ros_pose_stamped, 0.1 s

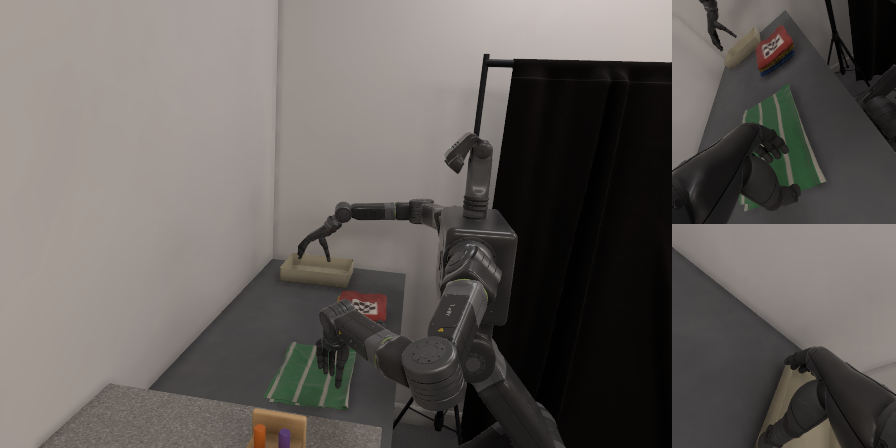R 529 -492 138, 0 0 -100, 100 1 0, 96, tips 15 -12 123, 21 106 124, 4 106 126, -13 107 122, -28 104 102. L 314 219 76, -2 10 -99, -24 97 10, 47, tips 15 -16 125, 21 -78 126, 4 -78 125, -12 -78 122, -27 -80 109. Base. Camera 178 1270 760, 15 -96 -26, -98 -17 6
right_pose: {position: {x: 0.5295, y: -0.4918, z: 0.1375}, orientation: {x: -0.703, y: -0.711, z: -0.001, w: 0.002}}
right_gripper: {position: 0.0960}
right_thumb: {thumb_x: 0.0149, thumb_y: -0.0119, thumb_z: 0.1229}
right_index: {index_x: 0.0211, index_y: 0.1059, index_z: 0.1241}
right_middle: {middle_x: 0.0041, middle_y: 0.1061, middle_z: 0.1256}
right_ring: {ring_x: -0.0129, ring_y: 0.1072, ring_z: 0.1215}
right_little: {little_x: -0.0281, little_y: 0.1041, little_z: 0.1024}
left_pose: {position: {x: 0.3140, y: 0.2187, z: 0.0759}, orientation: {x: 0.119, y: -0.992, z: -0.052, w: 0.004}}
left_gripper: {position: 0.0466}
left_thumb: {thumb_x: 0.0147, thumb_y: -0.0162, thumb_z: 0.1247}
left_index: {index_x: 0.0210, index_y: -0.0779, index_z: 0.1255}
left_middle: {middle_x: 0.0039, middle_y: -0.0776, middle_z: 0.1254}
left_ring: {ring_x: -0.0125, ring_y: -0.0783, ring_z: 0.1220}
left_little: {little_x: -0.0272, little_y: -0.0796, little_z: 0.1091}
base: {forward: 0.0000, left: 0.0000, turn_left: 0.000}

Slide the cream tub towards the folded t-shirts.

right_pose: {position: {x: 0.5343, y: -0.5320, z: 0.1276}, orientation: {x: -0.707, y: -0.707, z: -0.001, w: 0.000}}
right_thumb: {thumb_x: 0.0149, thumb_y: -0.0120, thumb_z: 0.1229}
right_index: {index_x: 0.0215, index_y: 0.1057, index_z: 0.1248}
right_middle: {middle_x: 0.0042, middle_y: 0.1063, middle_z: 0.1255}
right_little: {little_x: -0.0280, little_y: 0.1043, little_z: 0.1023}
left_pose: {position: {x: 0.3134, y: 0.2194, z: 0.0744}, orientation: {x: 0.086, y: -0.995, z: -0.052, w: 0.003}}
left_gripper: {position: 0.0467}
left_thumb: {thumb_x: 0.0148, thumb_y: -0.0168, thumb_z: 0.1246}
left_index: {index_x: 0.0209, index_y: -0.0781, index_z: 0.1256}
left_middle: {middle_x: 0.0044, middle_y: -0.0771, middle_z: 0.1252}
left_ring: {ring_x: -0.0125, ring_y: -0.0784, ring_z: 0.1220}
left_little: {little_x: -0.0271, little_y: -0.0794, little_z: 0.1091}
